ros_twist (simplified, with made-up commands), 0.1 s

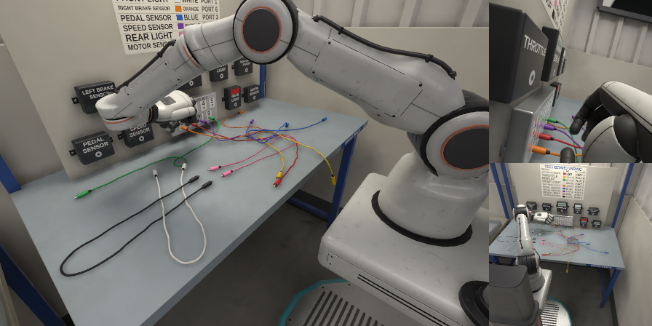R 797 30 107, 38 -51 -77, -16 -86 48, 12, tips 24 43 155, 25 90 157, 9 62 105, -14 57 94, -30 55 85. Base. Camera 86 503 422, 57 -64 -52, -76 -65 -2

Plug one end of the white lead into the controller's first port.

twist: {linear: {x: -0.139, y: 0.140, z: -0.017}, angular: {x: 0.50, y: -0.40, z: -0.90}}
gripper: {position: 0.013}
thumb: {thumb_x: 0.000, thumb_y: 0.000, thumb_z: 0.000}
index: {index_x: 0.000, index_y: 0.000, index_z: 0.000}
middle: {middle_x: 0.000, middle_y: 0.000, middle_z: 0.000}
ring: {ring_x: 0.000, ring_y: 0.000, ring_z: 0.000}
little: {little_x: 0.000, little_y: 0.000, little_z: 0.000}
cmd_vel: {linear: {x: 0.000, y: 0.000}, angular: {z: 0.00}}
